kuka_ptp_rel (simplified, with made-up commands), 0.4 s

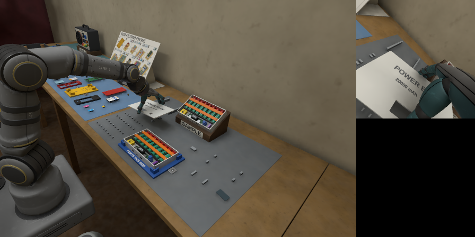R joints 47 6 55 108 -13 30 16, 520 55 77, 2 5 -100, 100 0 2, 81, tips 13 -19 98, 18 97 100, 3 96 102. Torso joints 417. Base. Camera 51 -585 508, 60 61 -52, 73 -68 6

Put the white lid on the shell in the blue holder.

PTP_REL {A1 -3.62, A2 -14.56, A3 -23.95, A4 13.20, A5 39.21, A6 5.81, A7 -43.11}
